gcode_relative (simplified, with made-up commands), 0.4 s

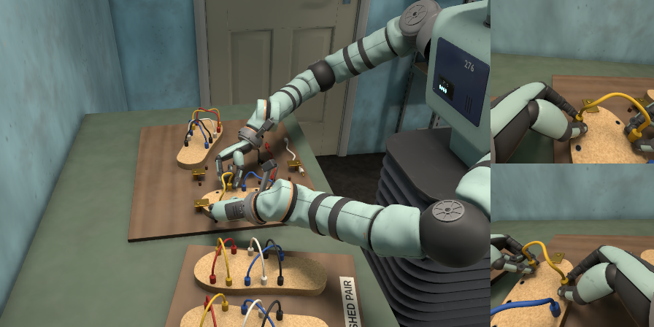R 595 -23 45, 6 75 -66, 99 -11 -4, 3, tips 13 28 105, 13 50 106, 6 38 53. L 624 58 45, 13 -77 -62, -98 -20 5, 3, tips 14 -28 105, 13 -49 106, 6 -38 53. Base. Camera 650 758 632, -10 -82 -56, -99 12 0

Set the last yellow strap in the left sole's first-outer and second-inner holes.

T1 G91 G1 X0.4 Y0.0 Z-0.3 A0.0 B0.0 C0.0 S8.1
T1 M100 (thumb) -0.2 -4.5 0.2
T1 M100 (index) -1.1 3.6 0.3
T2 G91 G1 X0.3 Y0.0 Z-0.2 A0.0 B0.0 C0.0 S6.7
T2 M100 (thumb) 0.2 2.9 0.3
T2 M100 (index) -0.1 -2.5 -0.1
